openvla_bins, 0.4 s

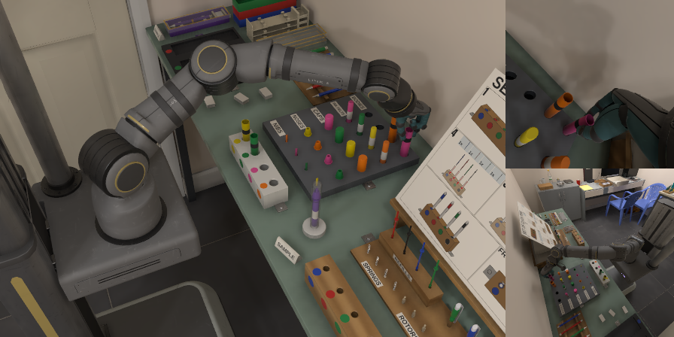R 339 -75 1177, 4 69 72, 92 -31 24, 6, tips 13 25 105, 13 52 106, 5 37 57. Base. Camera 872, -4 -69 -72

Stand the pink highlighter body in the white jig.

117 95 92 128 129 129 0 128 128 128 128 128 128 128 128 128 128 128 128
